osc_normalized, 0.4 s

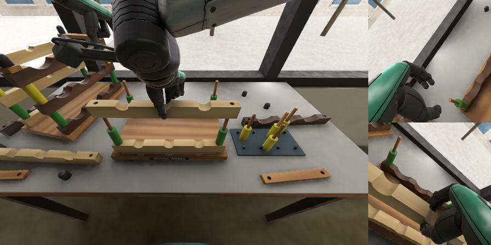R 465 51 968, 3 -2 -100, 100 -1 3, 22, tips 15 28 124, 23 65 126, 6 65 126, -10 43 56, -22 42 51. L 639 222 1058, 0 0 -100, -90 44 0, 40, tips 15 -19 124, 23 -74 125, 6 -75 126, -10 -41 66, -22 -39 59. Base. Head 0 30. Camera 202 0 1185, 70 0 -71, 0 -100 0

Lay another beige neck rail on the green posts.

[-0.005, 0.001, -0.028, 0.000, 0.000, 0.000, 0.85, -0.003, 0.023, -0.010, -0.001, -0.012, -0.005, 0.003, -0.013, -0.015, 0.000, 0.000, 0.000, 0.000, 0.000, 0.000, 0.000, 0.000, 0.000, 0.000, 0.000, 0.000, 0.17, 0.000, 0.000, 0.000, 0.000, 0.000, 0.000, 0.000, 0.000, 0.000, 0.000, 0.000, 0.000, 0.000, 0.000, 0.000, 0.000, 0.000, 0.000, 0.000, 0.000]
